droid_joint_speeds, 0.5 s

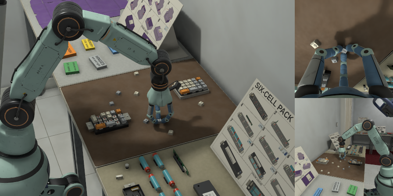R joints 14 15 100 4 53 86, 462 -117 15, 0 -1 -100, -21 -98 1, 13, tips 0 -13 146, 14 7 147, -13 7 146. Torso joints 86. Base. Camera -119 -1418 1199, 30 74 -61, 93 -37 1

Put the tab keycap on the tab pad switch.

[-0.02, -0.16, 0.06, -0.01, 0.10, -0.02, 1.00, 0.000, 0.000, 0.000, 0.000, 0.000, 0.000, 0.000, 0.000, 0.000, 0.000, 0.000, 0.000, 0.000]
